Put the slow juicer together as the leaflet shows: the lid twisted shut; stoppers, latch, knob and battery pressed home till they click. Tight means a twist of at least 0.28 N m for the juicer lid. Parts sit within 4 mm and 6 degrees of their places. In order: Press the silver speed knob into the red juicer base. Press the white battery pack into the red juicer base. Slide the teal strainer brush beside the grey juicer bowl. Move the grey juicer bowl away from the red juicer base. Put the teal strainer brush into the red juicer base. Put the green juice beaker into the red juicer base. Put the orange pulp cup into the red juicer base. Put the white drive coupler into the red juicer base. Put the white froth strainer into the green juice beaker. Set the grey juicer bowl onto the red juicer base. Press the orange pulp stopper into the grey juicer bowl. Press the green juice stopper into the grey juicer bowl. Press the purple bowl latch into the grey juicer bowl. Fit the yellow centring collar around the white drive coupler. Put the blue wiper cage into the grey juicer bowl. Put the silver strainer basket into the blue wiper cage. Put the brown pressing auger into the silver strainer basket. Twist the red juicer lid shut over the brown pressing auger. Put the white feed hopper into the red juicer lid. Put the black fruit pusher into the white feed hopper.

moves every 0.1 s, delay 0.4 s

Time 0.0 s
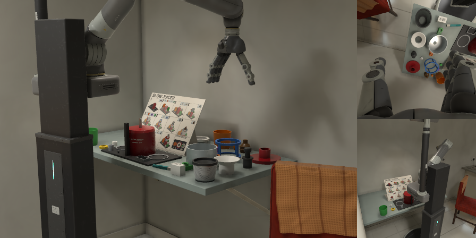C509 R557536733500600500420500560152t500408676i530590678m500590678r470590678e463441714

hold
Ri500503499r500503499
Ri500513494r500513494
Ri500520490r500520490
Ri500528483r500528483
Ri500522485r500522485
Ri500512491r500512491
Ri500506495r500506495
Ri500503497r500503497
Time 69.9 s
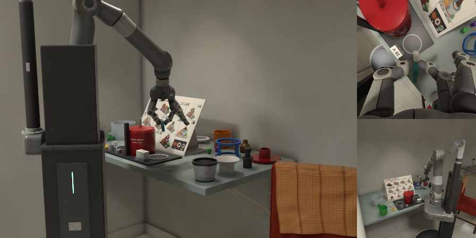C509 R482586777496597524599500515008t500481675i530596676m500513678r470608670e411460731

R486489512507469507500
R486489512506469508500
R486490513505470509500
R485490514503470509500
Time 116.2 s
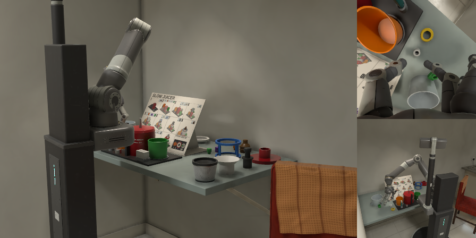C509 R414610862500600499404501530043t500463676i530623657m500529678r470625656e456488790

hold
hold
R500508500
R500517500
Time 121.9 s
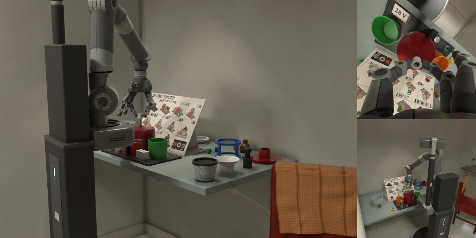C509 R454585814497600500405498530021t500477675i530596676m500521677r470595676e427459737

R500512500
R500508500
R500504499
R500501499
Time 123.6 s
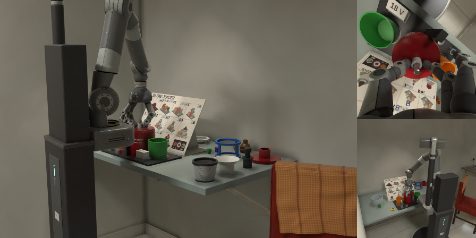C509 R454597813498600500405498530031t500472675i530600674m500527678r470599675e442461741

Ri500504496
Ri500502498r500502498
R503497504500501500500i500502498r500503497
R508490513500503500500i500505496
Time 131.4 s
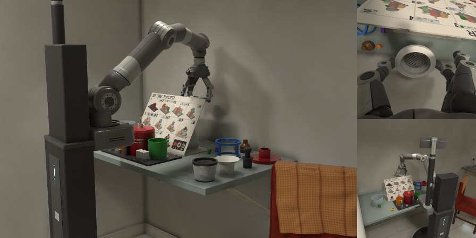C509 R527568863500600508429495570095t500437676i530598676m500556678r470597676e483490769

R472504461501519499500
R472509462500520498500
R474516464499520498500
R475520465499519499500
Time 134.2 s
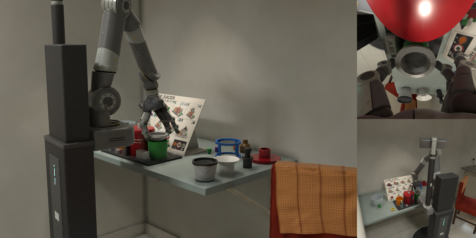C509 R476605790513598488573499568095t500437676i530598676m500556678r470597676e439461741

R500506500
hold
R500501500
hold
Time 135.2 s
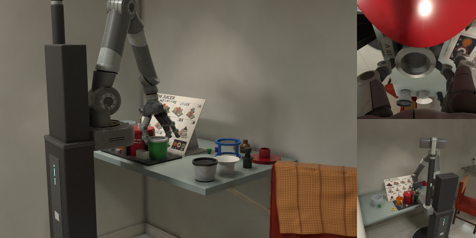C509 R476610790513598488573498568095t500437676i530598676m500555678r470597676e444462744

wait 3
Rm500487499r500499500
Rt500504500m500494500
Rt500499500m500500501r500501500
Rt500498500m500501500r500501500
Rt500497501m500502500
Rm500502500
hold
Rt500497500i500510494m500507500r500510494
Rt500496500i500515491m500509500r500518489
Ri500516490r500520487
Rt500499500i500514490r500515490
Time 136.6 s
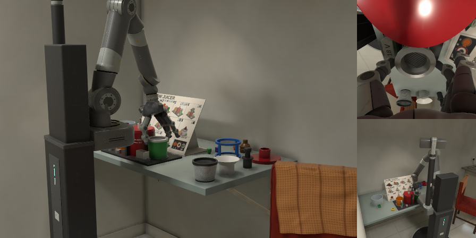C509 R476610790513598488573498568101t500434676i530598676m500558678r470598676e444462744

Ri500512491r500510492
Ri500509492r500506494
Ri500506495r500504496
R500496500t500500499r500505496
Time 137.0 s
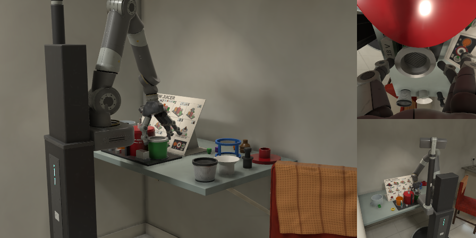C509 R476610790513598488573498568113t500431676i530613666m500567678r470616665e444462744

R500486500r500503497
R499474501r500504496
R494464506500502501500r500502498
R488460515500503501500t500494500m500506500
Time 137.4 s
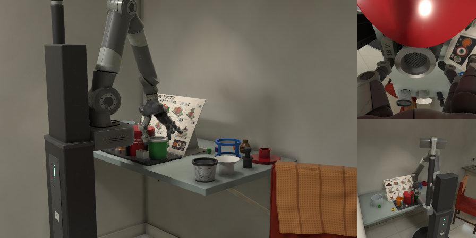C509 R476609790513598488573498568113t500431677i530624657m500567678r470620661e444462744

R480467527501505501500t500486500m500514500
R472475535501506502500t500485501m500518500
R470479539501507503500
R470480540502508502500t500492500
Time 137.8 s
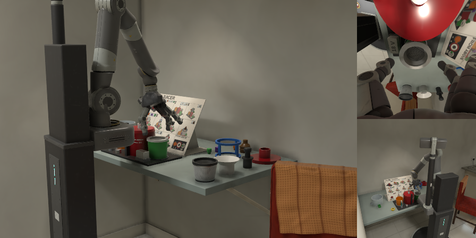C509 R475597792513599488575498567113t500430676i530625657m500567678r470624657e434460738

R470481540502507502500
R470482541502507502500
R473484543502507502500
R474486544502506502500
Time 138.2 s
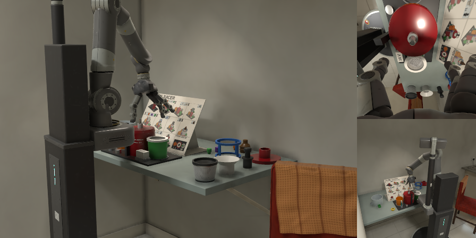C509 R462585807510599489581499559147t500415677i530625657m500586678r470625657e429459738

R476488546502506502500
R477491547503506502500
R479494548503506501500
R481496549502506501500
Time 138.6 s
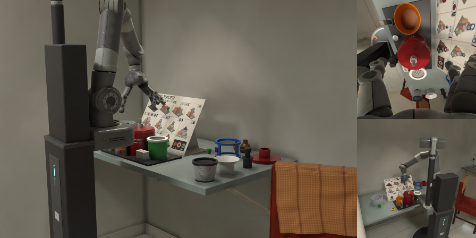C509 R451578823507599491586499551151t500412676i530625657m500586678r470625657e435461744

R484499551502505501500e518521541
R486501551502505501500
R486501551503505501500
R485501551503504501500
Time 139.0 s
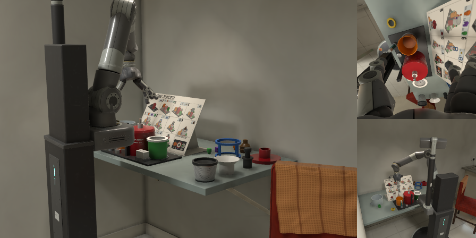C509 R439574847504600493591499541152t500411676i530625657m500586678r470625657e444466758

R486501551502504501500
R487502552502505501500
R486502552503505501500
R486502550503505500500
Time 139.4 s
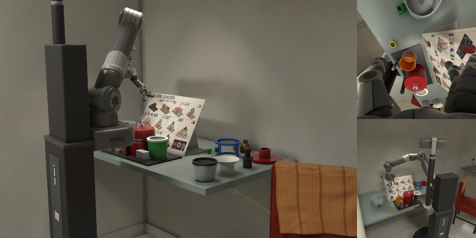C509 R432574869502600495594500534152t500411676i530625657m500586678r470625657e449476777

R488502547503504500500
R489504543503503500500
R492519532502503500500
R495537521502502500500e498529518
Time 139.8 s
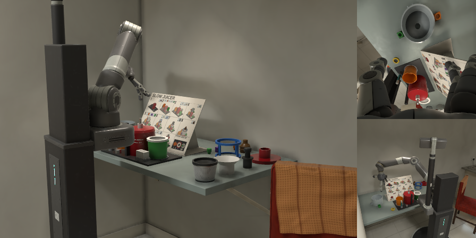C509 R425575892500600497596501526152t500411676i530625657m500586678r470625657e445490796

R499547511
R501548503
R500540499
R500529499
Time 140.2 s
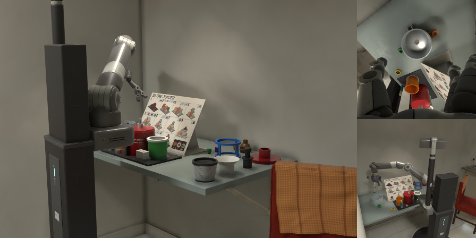C509 R420581909500600499598500521152t500411676i530625657m500586678r470625657e436507811

R501515500
hold
hold
hold
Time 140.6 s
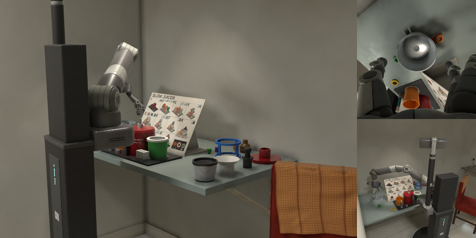C509 R420600910500600499598500521152t500411676i530625657m500586678r470625657e439514815

hold
R500510500
R500520500
R500524500
R500521500
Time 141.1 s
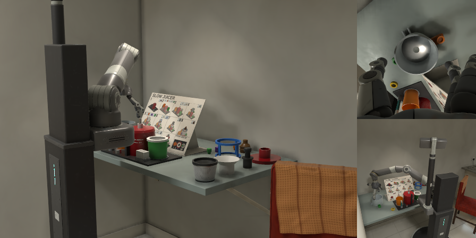C509 R420603910500600500598500521152t500411676i530625657m500586678r470625657e439515815

R500516499
R500512500
R500506500
hold
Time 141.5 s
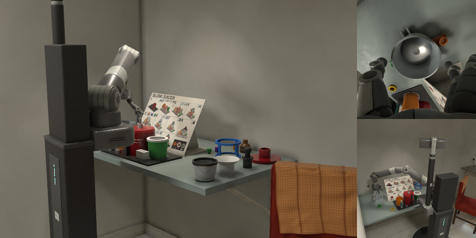C509 R420608911500600500598500521152t500411676i530625657m500586678r470625657e440518816

hold
Rt500504500m500496500
Rt500512500m500488500
Rm500488500
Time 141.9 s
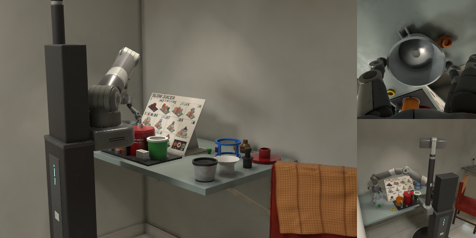C509 R420615910500600500598500521152t500411676i530625657m500586678r470625657e440520817

Rt500509500m500490500
Rt500501501m500494502r500499501
Rt500510504i500497503m500477504r500494505
Rt500521505i500493506m500460503r500493506
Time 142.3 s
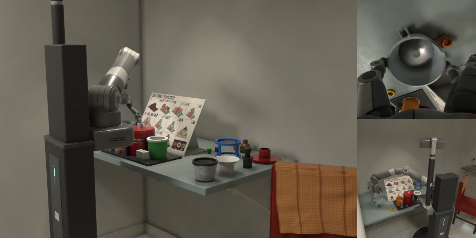C509 R420615910500600500598500521136t500419677i530625657m500578678r470625657e440520817

Rt500527505i500491508m500457501r500493506
Rt500529503i500492506m500456499r500492506
Ri500492506r500492506
Ri500494505r500492506
Rm500455500r500492505
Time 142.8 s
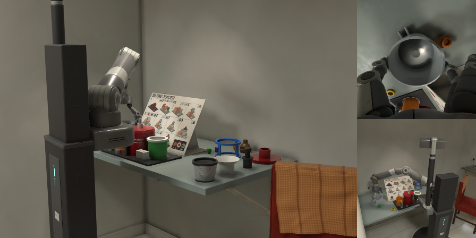C509 R420615910500600500598500521132t500419677i530622660m500575679r470621660e440520817

Ri500499500r500492505
R501498500i500498501r500492504
R500488500i500495503r500492504
R500475500500500500500i500494503r500493503
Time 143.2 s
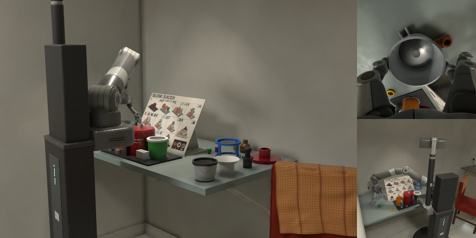C509 R420615910500600500598500521131t500421677i530609670m500576679r470612667e440520817

R500461500i500495503r500493503
R500452499i500496502e498485494
R500447500i500496502
R501447499
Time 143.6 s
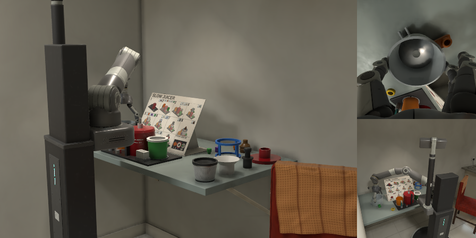C509 R420614910500600500598500521131t500421677i530606671m500576679r470602673e440519817

R501448496499498500500
R503450490499496500500i500497501
R507455479500491500500
R511462468500485500500
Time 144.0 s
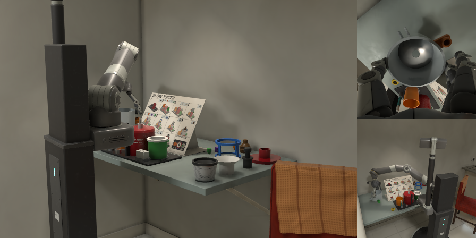C509 R420594910500600500598500521131t500420677i530600674m500575679r470595676e439512814

R514472459499481500500i500498501
R515481454499479500500e523461459
R516485452499478500500
R516486451499478500500
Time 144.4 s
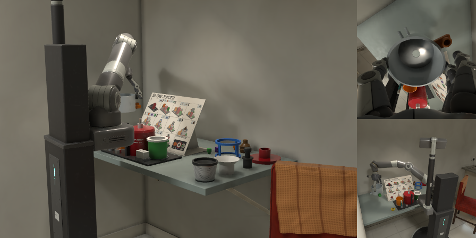C509 R422573906500600500596500528131t500420677i530597676m500575679r470595676e438502808

R516488451499478500500
R516490451499478501500
R517491451499478501500
R517493450499478500500
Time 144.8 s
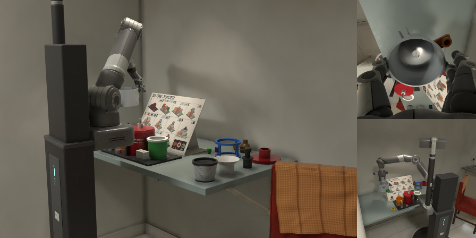C509 R429563887500600500582500557131t500420677i530595676m500575679r470595676e447484790

R516496450499477500500e492480455
R516499450499477500500
R517501451499478500500
R516502451498478500500
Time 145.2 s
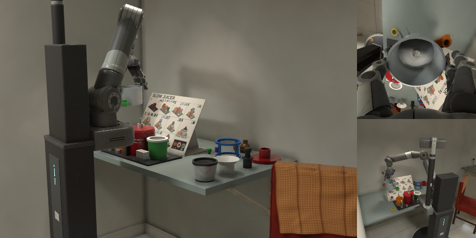C509 R436559865500600501558499581131t500420677i530595677m500575679r470595676e450471768

R516504452498478500500
R516505453499478500500
R516505454499479500500
R514506457499481500500
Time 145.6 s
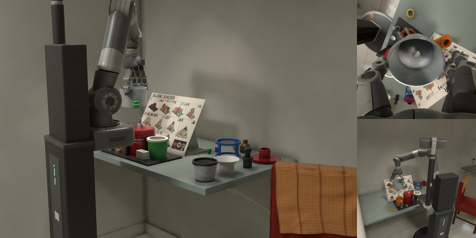C509 R444558843500600501526499596131t500420677i530595677m500575679r470595676e442462748

R511512470499486500500
R506516485499493500500
R502511495499498500500
R500503499
